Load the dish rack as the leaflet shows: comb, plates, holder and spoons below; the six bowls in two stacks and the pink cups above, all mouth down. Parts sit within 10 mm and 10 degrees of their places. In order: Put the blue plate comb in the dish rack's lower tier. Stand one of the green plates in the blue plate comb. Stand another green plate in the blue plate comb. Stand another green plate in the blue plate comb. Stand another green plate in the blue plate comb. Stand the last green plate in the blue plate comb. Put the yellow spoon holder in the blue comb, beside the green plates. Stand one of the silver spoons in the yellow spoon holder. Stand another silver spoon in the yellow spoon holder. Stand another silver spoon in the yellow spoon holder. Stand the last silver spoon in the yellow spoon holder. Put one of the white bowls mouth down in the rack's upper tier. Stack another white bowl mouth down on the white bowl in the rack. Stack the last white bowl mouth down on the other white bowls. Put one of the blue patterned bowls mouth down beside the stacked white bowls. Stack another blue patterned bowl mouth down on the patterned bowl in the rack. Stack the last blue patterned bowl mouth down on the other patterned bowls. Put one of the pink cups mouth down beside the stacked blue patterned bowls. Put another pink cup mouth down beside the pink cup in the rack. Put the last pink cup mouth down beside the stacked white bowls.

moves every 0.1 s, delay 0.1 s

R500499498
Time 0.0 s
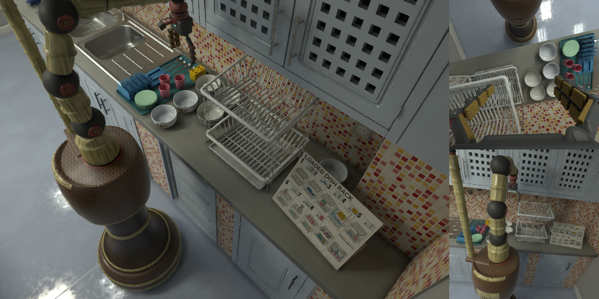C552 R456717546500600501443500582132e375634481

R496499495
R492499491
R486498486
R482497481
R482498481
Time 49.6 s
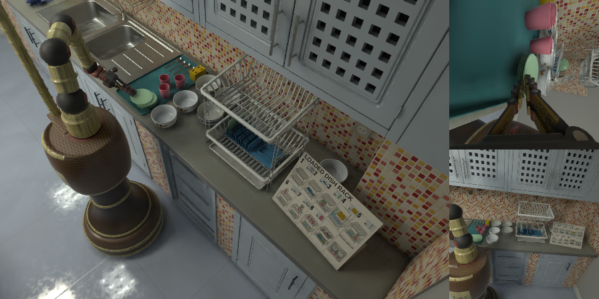C552 R361841622584545468542411484004e312716599

R498494499
R496488500
R492477502
R489469503
R490470503
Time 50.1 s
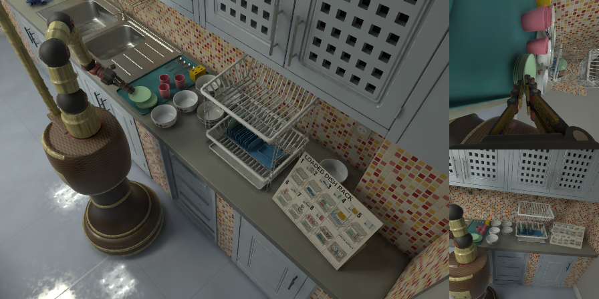C552 R359835623583546469543411484004e312713596

R493478501
R496488500
hold
hold
hold
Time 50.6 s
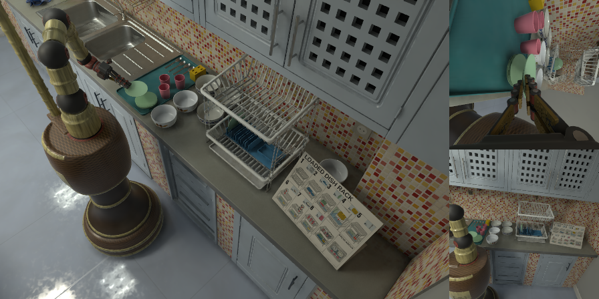C552 R356828624583545468543411484004e311707592

R508495490502500502500
R517491480503501505500
R526486469505501507500
R532484463506502509500e525468458
R534483460507502509500e526469450
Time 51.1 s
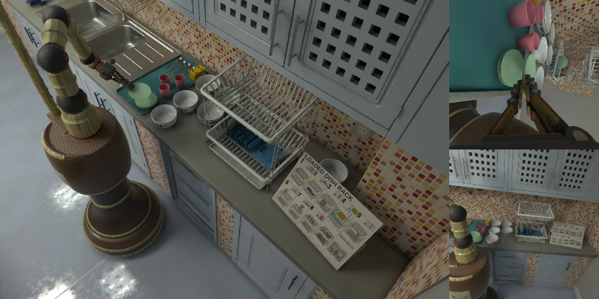C552 R364824615579553470549416479004e316700584

R535482461508501509500
R534482462508500509500
R535482463508499509500
R535482463509498509500
R535482463510498508500
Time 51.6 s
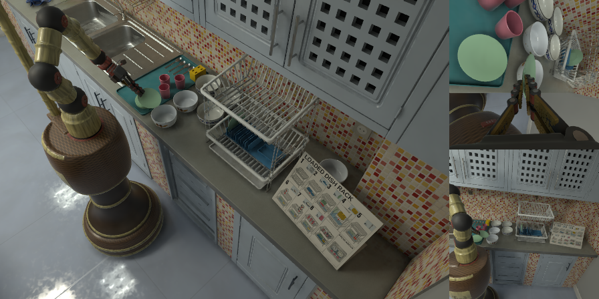C552 R381817597569569479562428468004e328683553

R533484465510497507500
R530485468510497507500e483492449
R527487471510497506500
R526488473509497505500
R524490473508497504500
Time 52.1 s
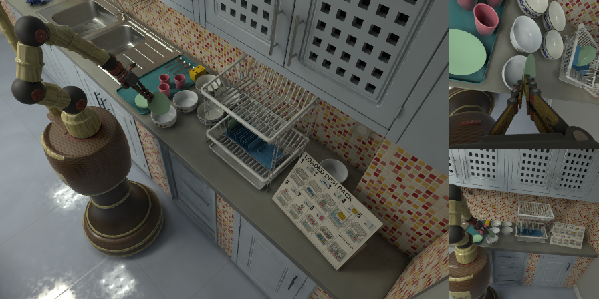C552 R399809578557582499575447460004e322675523

R523491474509497504500
R522492473509497504500
R521492473509498503500
R521493473509498502500
R521494472509498502500
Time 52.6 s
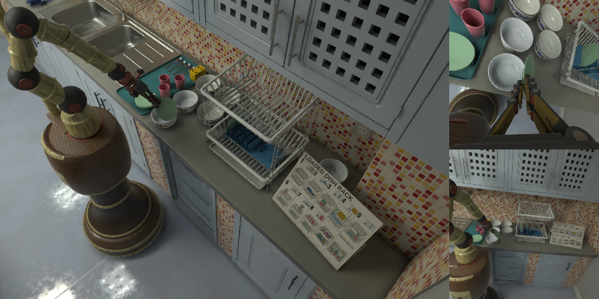C552 R411805565551585516581460456004e317667524

R521495471510498502500
R522496470510498502500e531491504
R522496467511498501500e527501497
R521496464512499501500e530505491
R523497461513499501500
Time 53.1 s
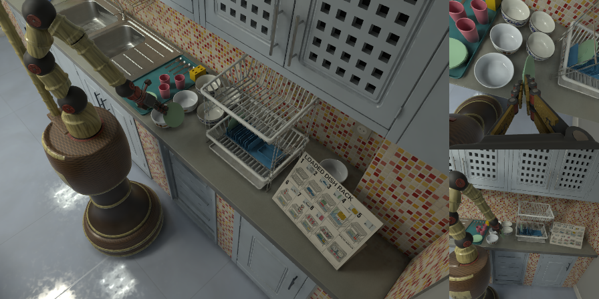C552 R423804549546581535584472454003e333660528

R528499458514499500500
R531500456516499500500
R532500456516499499500
R533499457516499499500
R534499460516500499500
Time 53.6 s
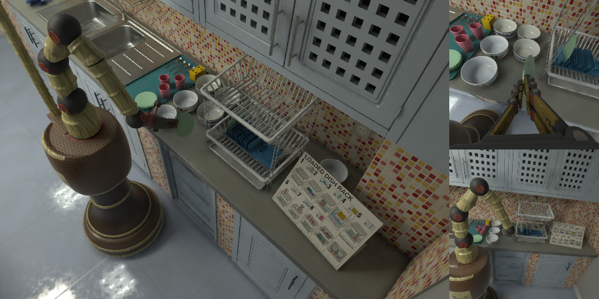C552 R439804527544569558586487451003e358666513

R535498462517499499500
R537497464517499499500
R539496465516499499500
R541495467516498499500
R541495473515498499500
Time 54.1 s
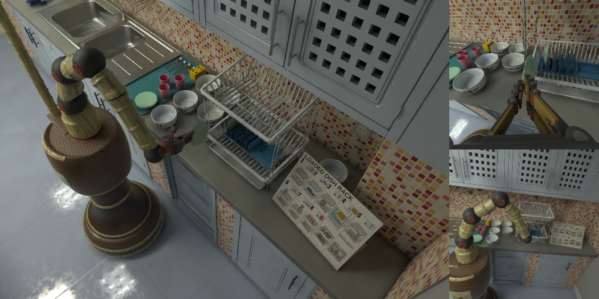C552 R459803507541548578588502452003e380683490

R541496480514498500500
R540498497510499500500
R538501517506500499500
R533502528
R525502527
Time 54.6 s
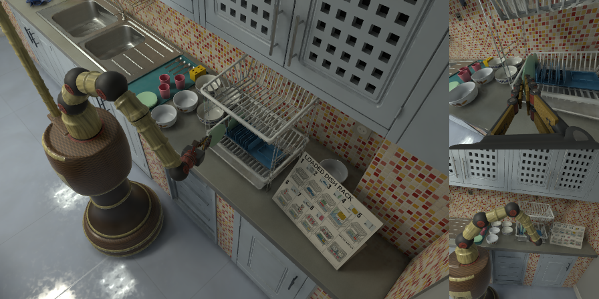C552 R481803504537532587590511457003e396701480

R515500517
R505498507
hold
hold
R499498501
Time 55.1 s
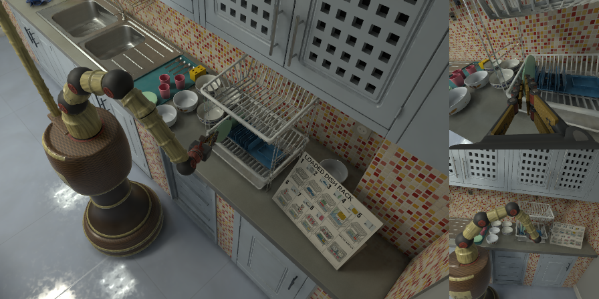C552 R487804510539532586589510456003e401703484

hold
hold
R498498502
R497497502
R497497502
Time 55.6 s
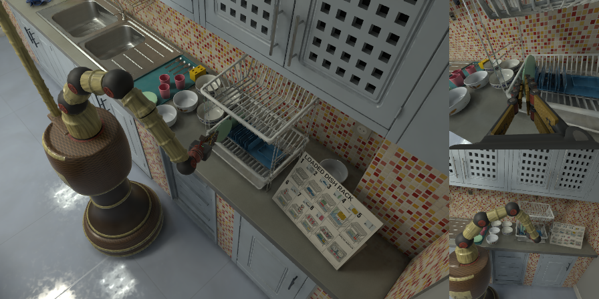C552 R487804511539532586589510456003e401703484

hold
hold
hold
R505501505
R511504512
R518508520
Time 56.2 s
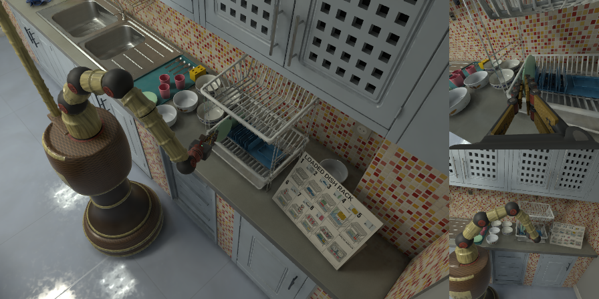C552 R487804512539532586589510456003e401703485

R522510523500500500500
R523510522
R521511518
R519510516
R519509514
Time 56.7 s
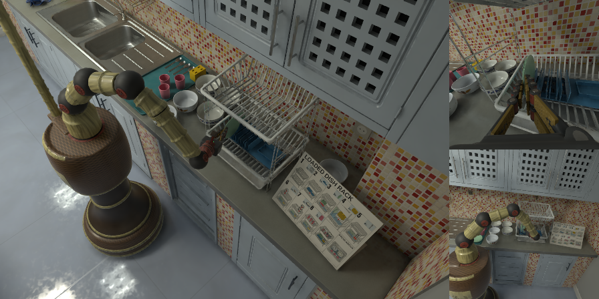C552 R499810523538533587590511457003e409710490

R518508515
R516508515
R513511515
R511514514497501500500
R509515514496500500500
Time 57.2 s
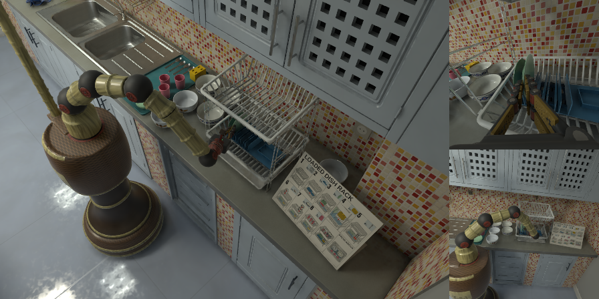C552 R509814530538530587590510457004e416717494

R506512512497500499500
R501508507
hold
R497503501497500502500
hold
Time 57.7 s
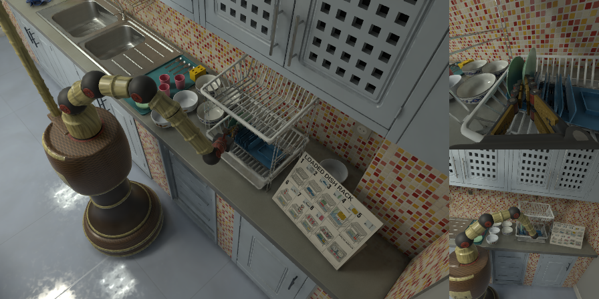C552 R513819535540531586590507456004e418720497

hold
R496499501497500500500
R496496500496500498500
R495492500495500498500
R495490499496500498500
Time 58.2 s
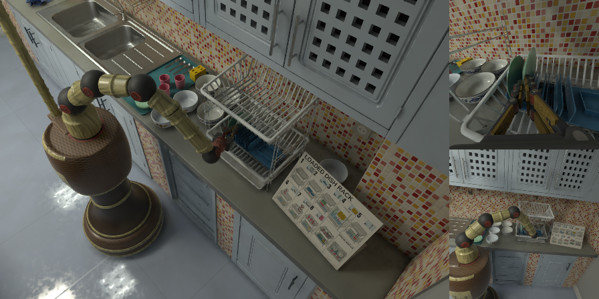C552 R513818535540533586590506456003e417718497

R497491499498500498500
R498495499
hold
hold
hold
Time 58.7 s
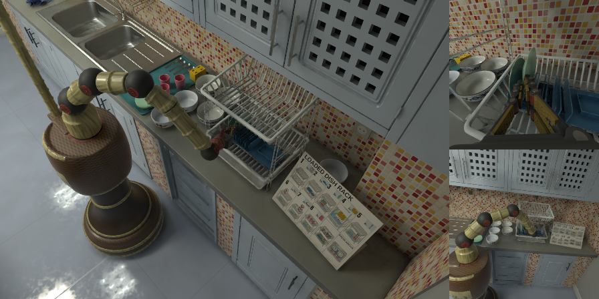C552 R512816534541536584590501456003e415715498

hold
R497497499
hold
hold
hold
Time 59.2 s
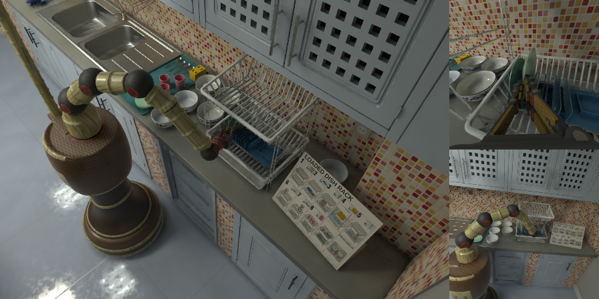C552 R511816534541536584590501456003e415714498

R500502498499499500500
R501506497498499501500
R500507498495500504500
R499505501491500506500
R498501503488500508500
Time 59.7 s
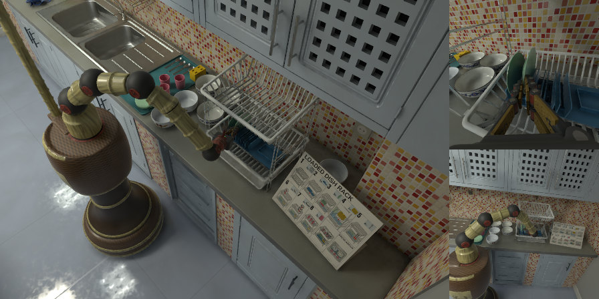C552 R512819533539542582590503456003e416715498

R497499503487500509500
R498498501491500506500
hold
hold
hold
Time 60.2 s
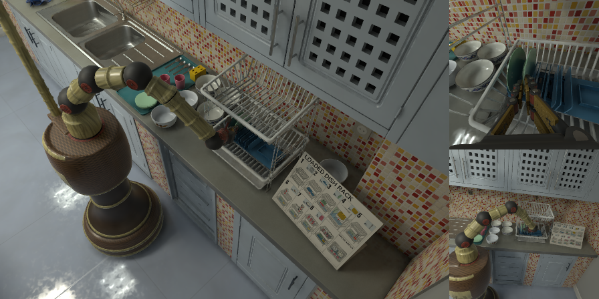C552 R512820534534557575590505456003e414709503

R498499500499501501510
R498498501499501501509
R498499501499500500500
hold
hold
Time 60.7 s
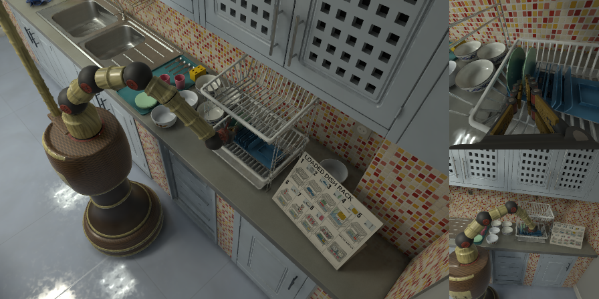C552 R512820534534557575589505455010e414709503

hold
R497497497
R494494492
R491489484
R488483476
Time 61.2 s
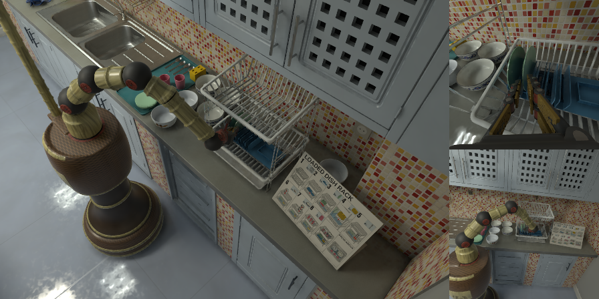C552 R511819532534557575589505455015e414708502

R484478468
R480475462
R475476466499500500509
R467481479496501501500
R458489496492502501500
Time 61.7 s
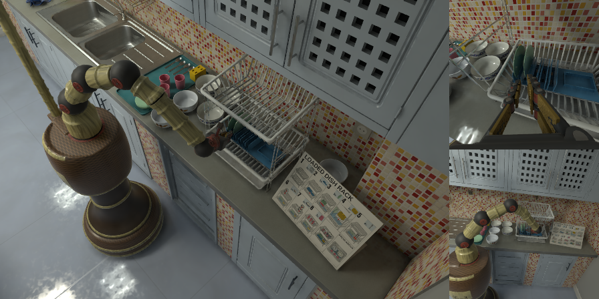C552 R501808515535558574589504455015e405700495

R451495511488503500500
R447500521487503500500
R447503525487503501500
R450506526487503501500
R453508529488502500500
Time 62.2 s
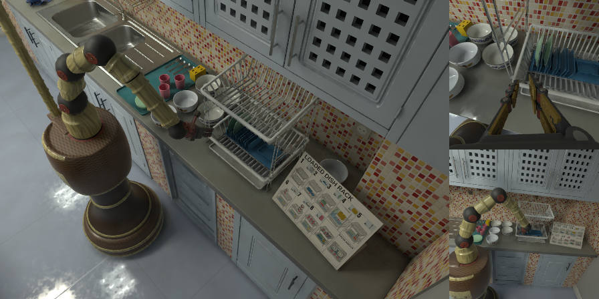C552 R475808522539572558586495449024e386681504

R455509534489501499500
R458509537489500499500e475485529
R461509540489500499500e477487529
R464508542489499499500
R464507543489499499500
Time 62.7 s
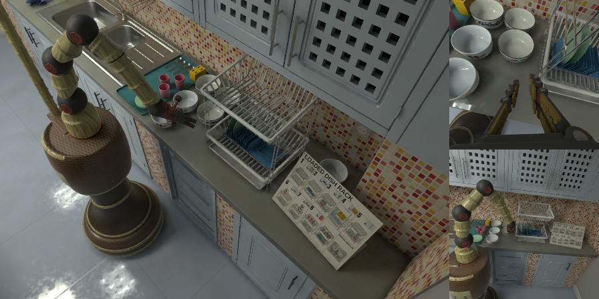C552 R455813539542580542584483449024e370671520

R465504544489499498500
R465503544489500499500
R465501544489500499500
R465500543488500500500
R464501543487500500500
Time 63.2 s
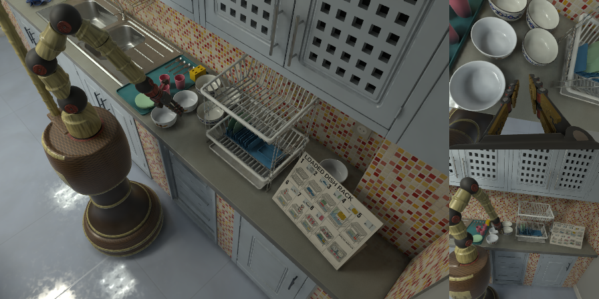C552 R437817562544586524583470454024e351670534

R465503543487500501500
R465505543488500501500
R466508542488500502500
R467512541489500502500
R468517541490500503500
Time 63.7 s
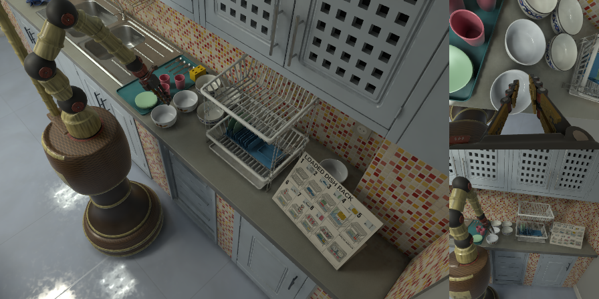C552 R417820588544590500583460462024e344671545

R469522540490500503500e511515550
R474522535492500503500e509517547
R480519527494500503500e507516539
R488512516497500502500e505510526
R495505506e504506513
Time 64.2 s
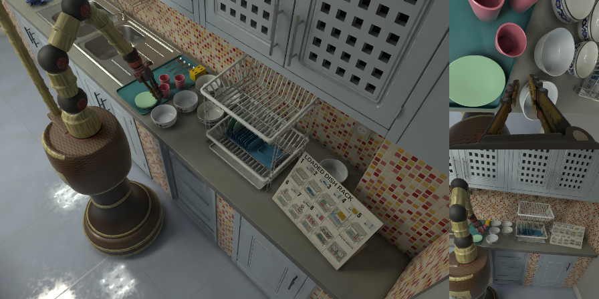C552 R403830606540590485584457468024e348677568

Re502502504
hold
hold
hold
hold
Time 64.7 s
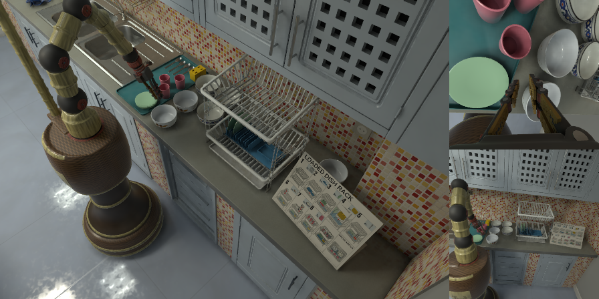C552 R402831607540591485585458468024e349679571

R502500498
hold
R502499498
hold
hold
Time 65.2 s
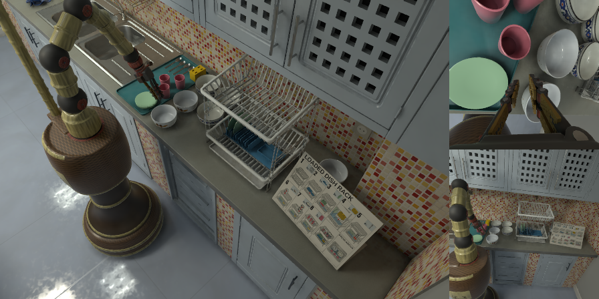C552 R403831607540591485585458468024e349679571

R499501499
R498509498
R497518498
R495518499
R493513501
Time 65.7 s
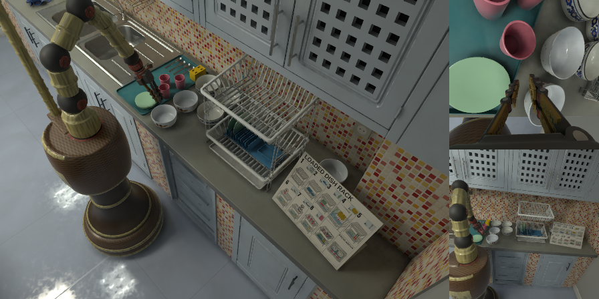C552 R402835607540591485585458468024e351681573

R489506503
R486502503
R485501504
R485500504
R489492503500500500500
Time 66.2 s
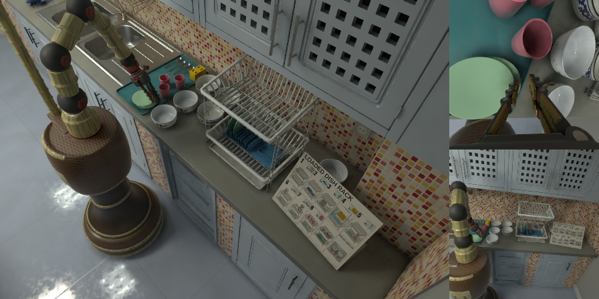C552 R396840609540590485585457468024e349684577

R491484502499500498500
R481484506497500491500
R467488512494500485500
R458492516493500482500
R457493516493500482500
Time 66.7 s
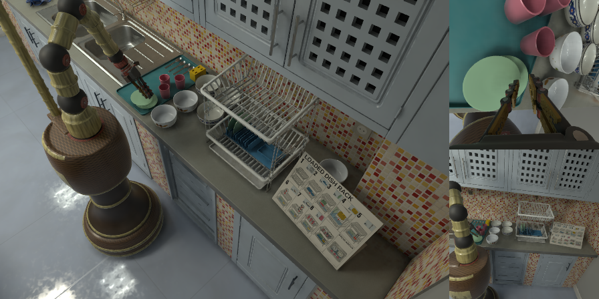C552 R384834613553582480577443471024e339684579

R458494515493500482500
R459495514493500482500
R460501514493500482500
R463509513493500483500
R470513510494500485500
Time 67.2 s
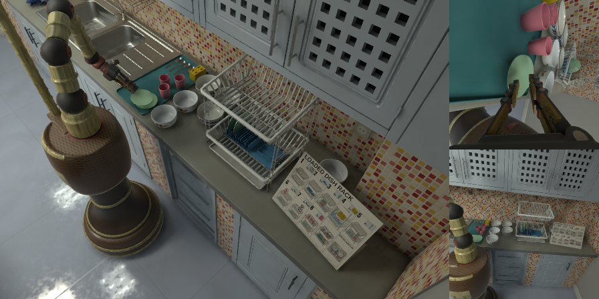C552 R362833622577558471554418480024e317696596

R478512506496500489500
R488506502
R497501499500500499500
R501499498
hold
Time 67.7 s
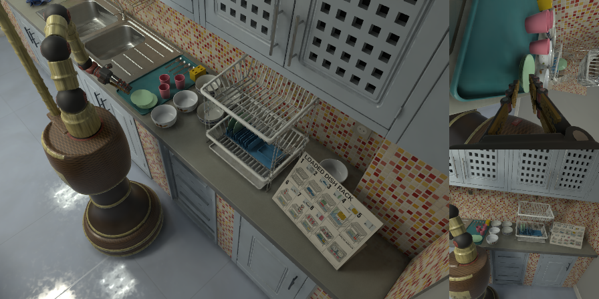C552 R354837625583545469542411484024e306710606

hold
hold
R499498499
R499498499
hold
hold
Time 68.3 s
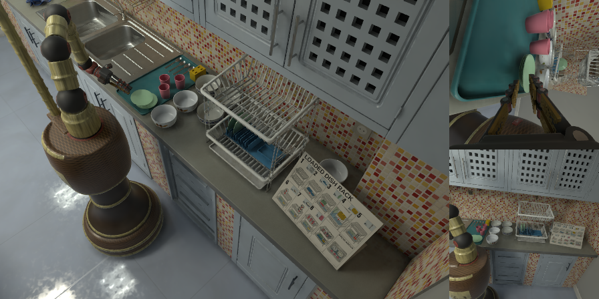C552 R353837625583546469543411484024e306710607

R504503496
R509508494
R512509492
R512507493
R512505494
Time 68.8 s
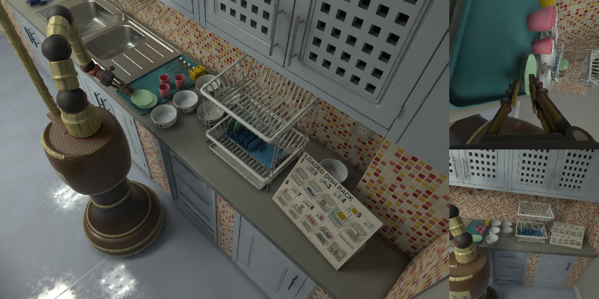C552 R357841623583545468543411484024e308712608

R511504494
R507502496
hold
R500499499
R500499498500500500476
hold
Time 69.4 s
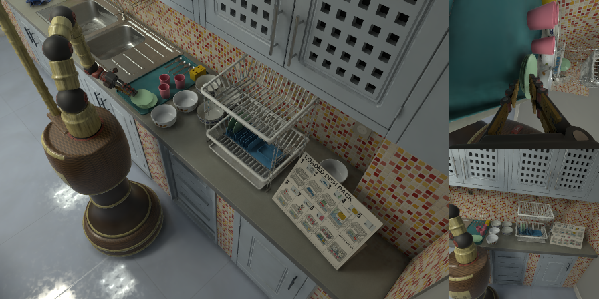C552 R361843622583545468543411484024e310713609

hold
hold
hold
hold
hold
hold
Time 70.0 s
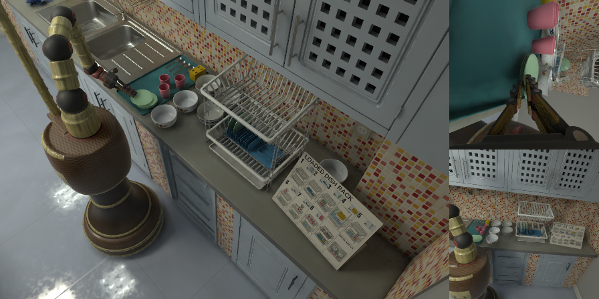C552 R361843622583545468542411484005e310713609

hold
hold
R499498499
R498494500
R496487501
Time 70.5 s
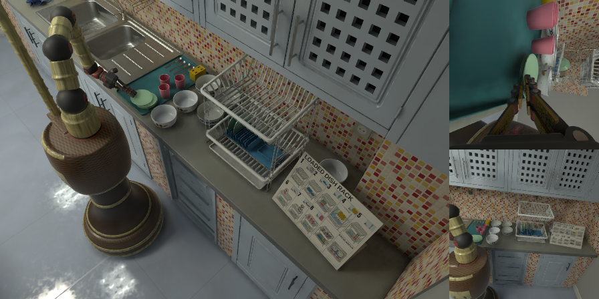C552 R361843622583545468542411484004e310714609

R492477502
R489469503
R490471502
R493478501
R496487501
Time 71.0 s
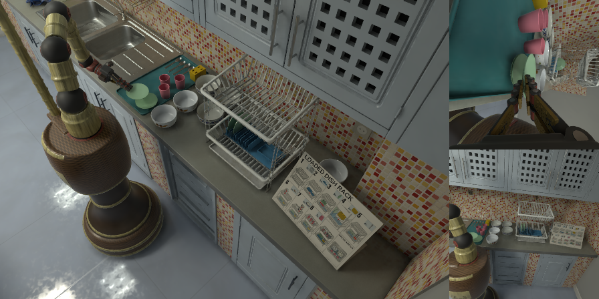C552 R356831623583546469543411484004e309705603

hold
hold
hold
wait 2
R501498498
R501498497
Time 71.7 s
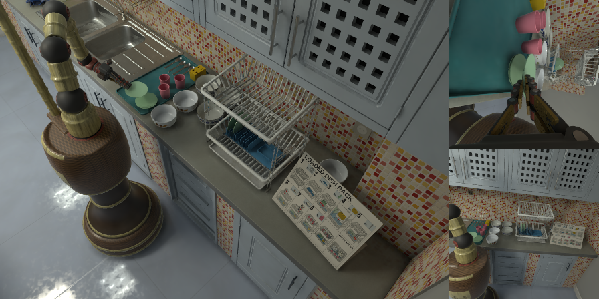C552 R356829624583546468543411484004e308703602

hold
hold
hold
R508494491501501501500
R518488481502501502500e514486484
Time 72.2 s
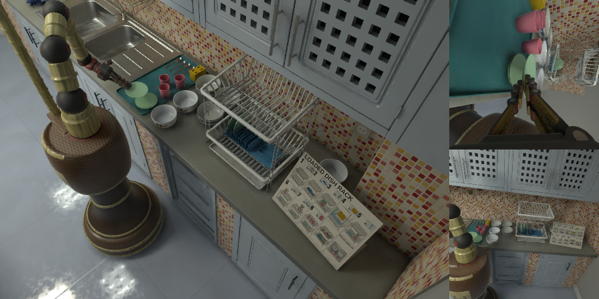C552 R356829623583546468543411484004e309703602

R528482470504502504500
R534478464505502505500
R537477462506502505500
R536478461506502505500
R536480461507501506500
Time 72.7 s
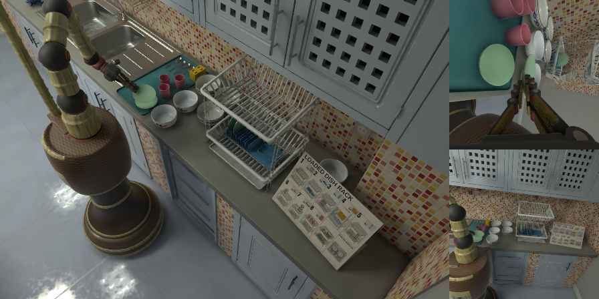C552 R373820607578556470550417475004e320689586

R536480461508500507500
R536481460509500508500
R536483460510500509500
R533485462510499509500
R530487464510498508500
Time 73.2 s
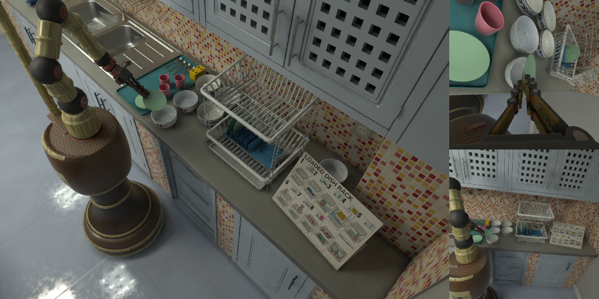C552 R392812586568571481562431462004e331673554

R527489467510499507500
R525490469510499507500
R524491471509499507500
R523492471509499506500
R522493472509499505500
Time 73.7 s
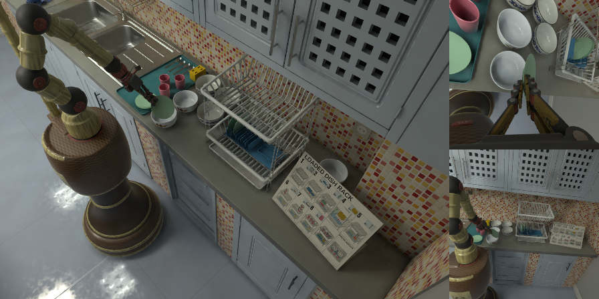C552 R406807570557582497572449453004e325666529

R521493472509499505500
R521493471509499505500
R522494470510499504500
R523495469510500503500
R523495467510500503500
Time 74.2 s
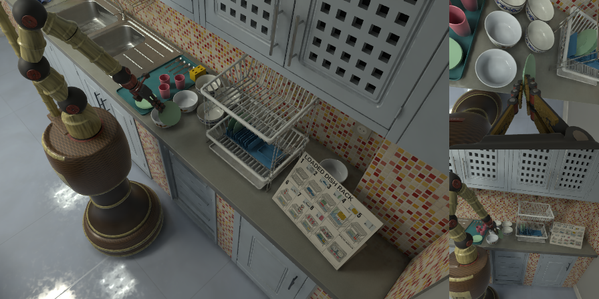C552 R418805555548586515578465447004e325661529

R525495465511500502500
R526496463512500501500
R528496459514500499500
R531496456515499498500
R534496456516499496500
